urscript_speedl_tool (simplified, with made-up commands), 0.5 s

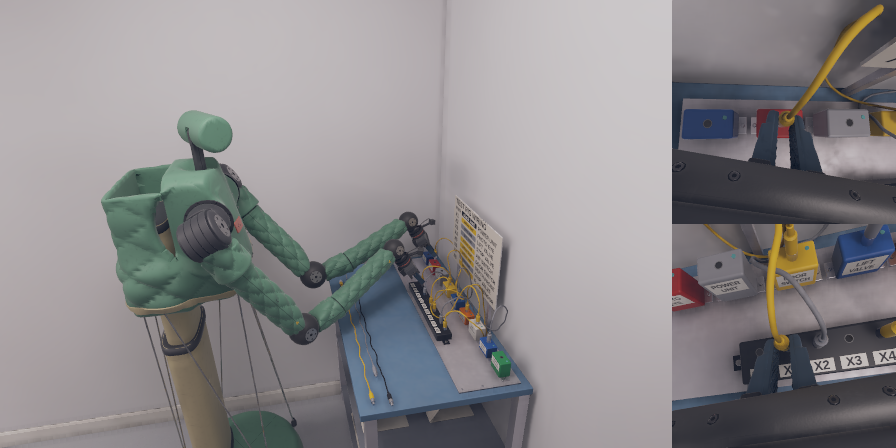R 298 1049 1614, 56 82 10, 18 0 -98, 14. L 390 1022 1795, 57 82 -4, -7 0 -100, 14. Base. Camera 1135, -3 42 91, 100 7 0

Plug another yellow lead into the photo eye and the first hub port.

right: speedl(in_tool([-0.026, 0.000, 0.031, 0.00, 0.00, 0.00]), a=5)
right: rq_move(255)
left: speedl(in_tool([-0.023, 0.000, 0.033, 0.01, 0.01, 0.00]), a=5)
left: rq_move(255)
set_base([0.000, 0.000, 0.000])
